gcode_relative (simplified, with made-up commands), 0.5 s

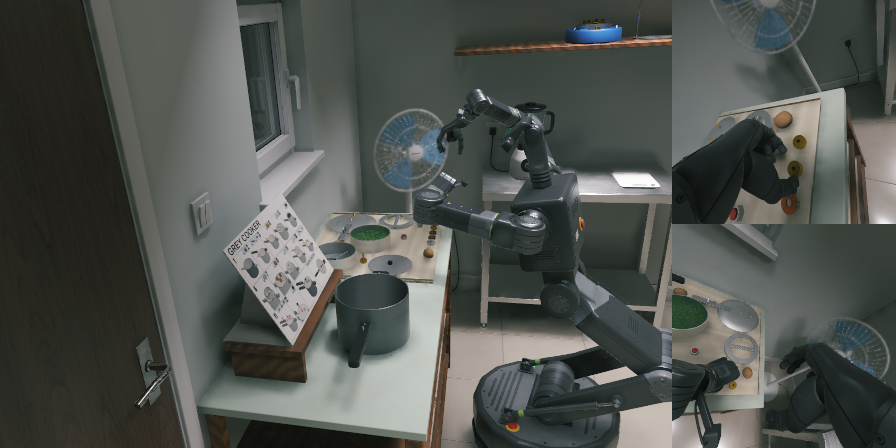R 459 -263 332, 0 0 -100, 98 -21 0, 63, tips 15 7 124, 24 86 125, 7 86 125, -10 41 65, -21 39 59. L 507 -196 51, 0 0 -100, -79 61 0, 23, tips 15 -21 124, 15 -73 125, 6 -43 75, -10 -40 66, -22 -39 60. Base. Camera -188 1783 911, 47 -80 -38, -87 -48 -7

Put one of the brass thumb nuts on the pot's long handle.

T1 G91 G1 X0.9 Y1.0 Z-0.4 A0.0 B0.0 C0.0 S63.2
T2 G91 G1 X-0.2 Y2.7 Z-0.5 A0.0 B0.0 C-0.5 S22.7
